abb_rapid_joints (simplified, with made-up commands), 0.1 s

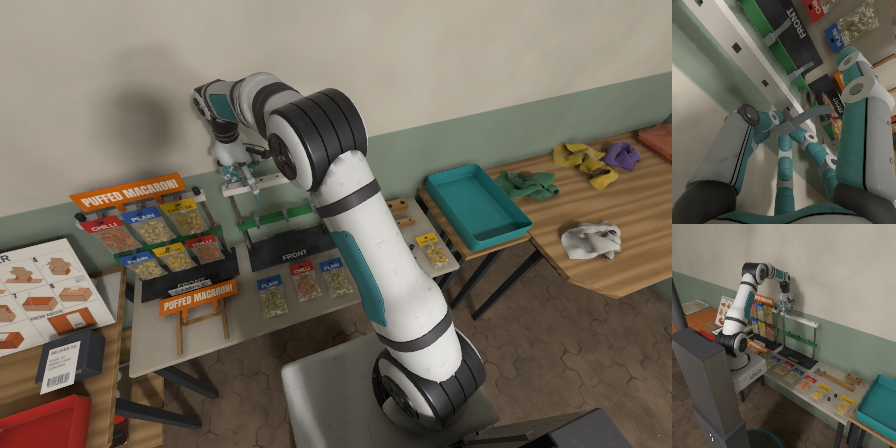R joints -19 40 73 -3 58 -70, 713 207 406, 16 0 -99, 0 100 0, 12, tips 0 -15 145, 90 -29 145, 6 12 145, -6 12 144, -25 -8 147. Torso joints 788. Base. Camera 14 163 1007, 57 -20 -79, -33 -94 0
MoveAbsJ [-18.5,40.2,73.1,-3.2,58.2,-69.8], v10, fine, tool0;
g_MoveTo 11.7;
Set_thumb [0.0,-15.0,145.3];
Set_index [89.5,-29.2,144.7];
Set_middle [6.3,11.6,144.9];
Set_ring [-6.2,11.8,144.1];
Set_little [-25.3,-8.1,147.1];
Set_torso [788.3];
Set_base [0.0,0.0,0.0];

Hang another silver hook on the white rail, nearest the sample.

MoveAbsJ [-18.5,40.4,73.6,-3.2,57.3,-69.8], v40, fine, tool0;
g_MoveTo 31.6;
Set_thumb [0.0,26.0,105.4];
Set_index [90.2,-29.4,144.4];
Set_middle [-9.1,-22.6,113.0];
Set_ring [7.8,-20.0,116.2];
Set_little [-25.0,-7.9,147.0];
Set_base [-0.1,0.1,0.0];
